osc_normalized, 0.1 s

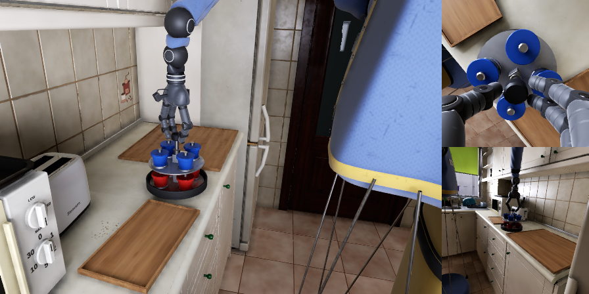R 674 -111 1092, 0 1 -100, 90 -43 0, 37, tips 0 -31 177, 15 29 178, -15 29 178. Base. Camera 156 759 1462, 35 -86 -38, -92 -39 4

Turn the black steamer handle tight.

[0.000, 0.000, 0.000, 0.000, 0.000, 0.000, 0.51, 0.000, 0.006, 0.000, 0.000, 0.000, 0.000, 0.000, 0.000, 0.000, 0.000, 0.000, 0.000]
